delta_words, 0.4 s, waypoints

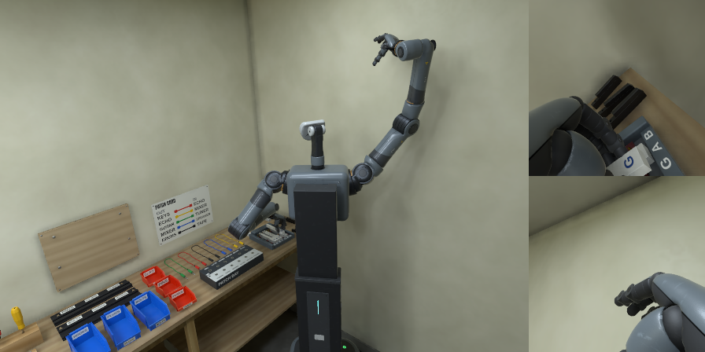R 509 -25 1567, -36 42 83, 27 -81 52, 96, tips 17 -13 122, 29 106 123, 6 107 125, -18 107 121. L 22 984 1848, 2 100 3, -73 4 -68, 16, tips 16 -28 123, 25 -61 125, 6 -61 124, -14 -43 56. Base. Camera 1916, -3 32 95, 100 8 0

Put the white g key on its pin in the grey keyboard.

R near 1 L right 1 down 4 away 1 ccw 1 close 15t504472489i499514495m500512494r500500500 B500500500
